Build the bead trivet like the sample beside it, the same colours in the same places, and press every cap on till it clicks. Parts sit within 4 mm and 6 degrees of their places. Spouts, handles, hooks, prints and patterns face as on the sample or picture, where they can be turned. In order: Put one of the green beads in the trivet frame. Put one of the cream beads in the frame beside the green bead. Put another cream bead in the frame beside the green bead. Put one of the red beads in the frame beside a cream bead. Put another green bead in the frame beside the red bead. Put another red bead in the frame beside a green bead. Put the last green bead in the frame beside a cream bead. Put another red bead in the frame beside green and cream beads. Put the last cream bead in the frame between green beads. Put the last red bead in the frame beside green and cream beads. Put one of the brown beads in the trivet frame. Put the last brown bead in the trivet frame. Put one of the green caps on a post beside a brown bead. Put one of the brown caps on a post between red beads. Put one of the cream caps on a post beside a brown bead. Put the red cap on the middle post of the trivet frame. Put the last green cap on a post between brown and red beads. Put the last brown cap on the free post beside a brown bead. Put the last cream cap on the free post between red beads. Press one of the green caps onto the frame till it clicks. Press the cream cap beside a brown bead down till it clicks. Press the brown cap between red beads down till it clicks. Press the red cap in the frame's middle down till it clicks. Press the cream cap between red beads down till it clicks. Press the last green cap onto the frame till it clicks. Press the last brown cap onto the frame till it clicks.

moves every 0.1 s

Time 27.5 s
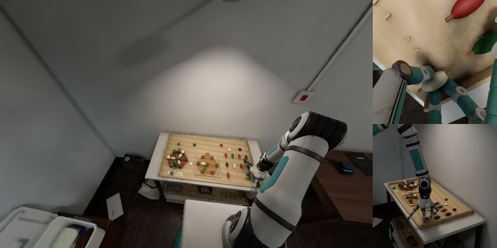C545 R618725341500600500599500489017t500484646i604466637m510514646r490514646l396466637e594569311

R482478504500497501500i494502504l506502504
R470483507500494501500i494502504
R460489509500491500500
R453494511500490500500i495502503l504501502
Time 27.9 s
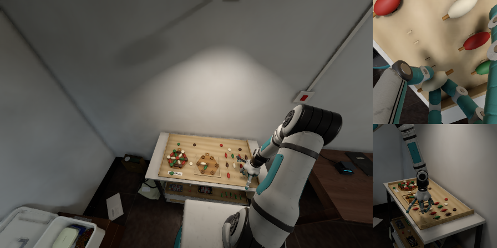C545 R604719345500600500600500500017t500484646i598468641m509514646r490514646l402468641e585562312

R449496512500490500500l505502503
R447498512500489500500
R447499512500489501500i497501502l505501502
R448499512500489501500
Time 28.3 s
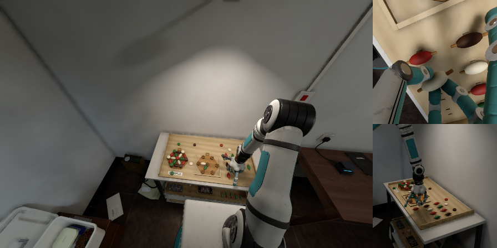C545 R581718350500600499599500516017t500484646i594470643m509514646r490514646l408470644e572560316

R448499512500489501500l503501501
R447500512500489501500i499500500l502501501
R448501512500490500500
R452503511501490500500
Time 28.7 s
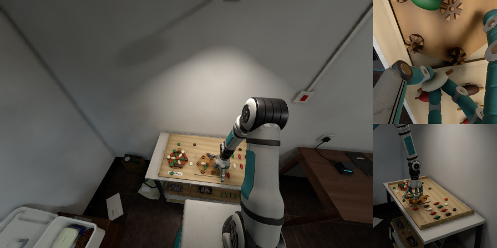C545 R558719355501600499595499532017t500484646i592470644m509514646r490514646l410471645e557560320

R458505510501491501500i498501501
R468506507500493501500
R478506504500496501500
R489503502500498501500
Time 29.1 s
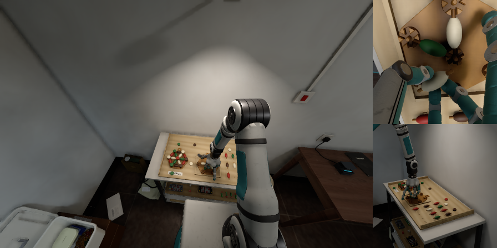C545 R546721358501600499592500540017t500484646i591471645m509513646r490514646l411471645e547563323

hold
R501499499
hold
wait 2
R502499499
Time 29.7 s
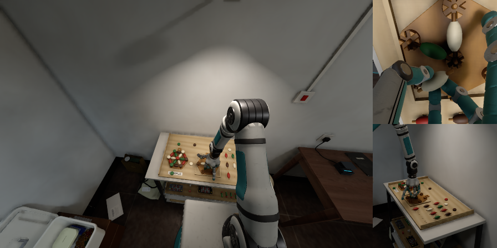C545 R545721359500600499591500540017t500484646i590471645m509513646r490514646l411471645e547563323

hold
R502499499
hold
hold
hold
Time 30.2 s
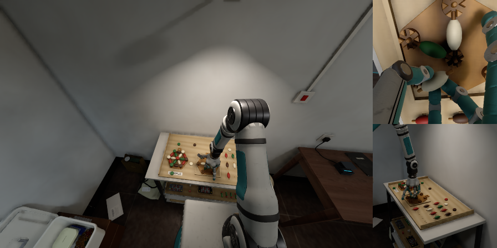C545 R545721359500600499592500540017t500484646i590471645m509513646r490514646l411471645e547563323

R501506499501501500500
R501513500501503500500
R501514500
R501511500500501500500
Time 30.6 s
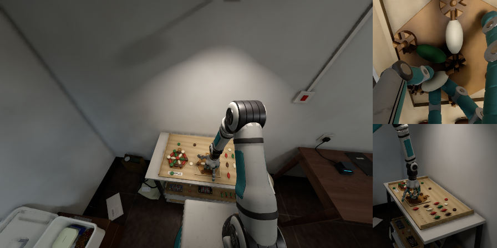C545 R546726359500600500593500538017t500484646i590471645m509513646r490514646l411471645e547567326

R501507499
R501505498
hold
hold
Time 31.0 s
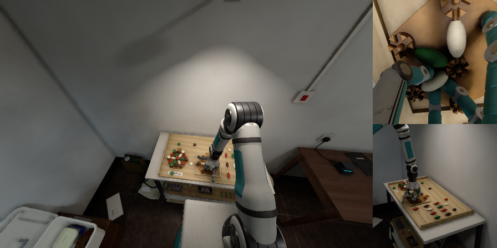C545 R546729359500600500593500538017t500484646i590471645m509513646r490514646l411471645e547569327

hold
R500500499t500505498m498495498r503496498
Rt500499500m500499500r500499500
Rm500501500r500501500
R501500499m500501500r499501500
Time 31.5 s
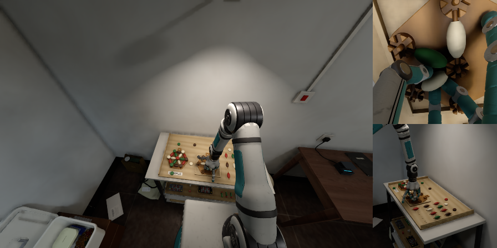C545 R546729359500600500593500538019t500482647i590471645m510514647r490514647l411471645e547569328

Rt500500499m501501500
Rt500499500m501501500r499501500
Rt500499500
R501498499t500499500
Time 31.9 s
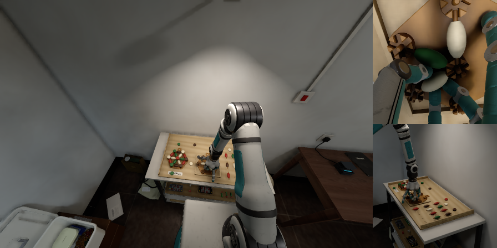C545 R546729359500600500593500538022t500481646i590471645m511515647r489516647l411471645e547569328

R501489499t500496500i503499499m503504500r497504500l497499499
R502481499500501500500t500492500i512496493m505507500r495507500l488496493
R508479496500503500500t500489500i516494489m507509500r493509500l485495491
R515481493500506500500t500491500i514495490m506507500l486495490
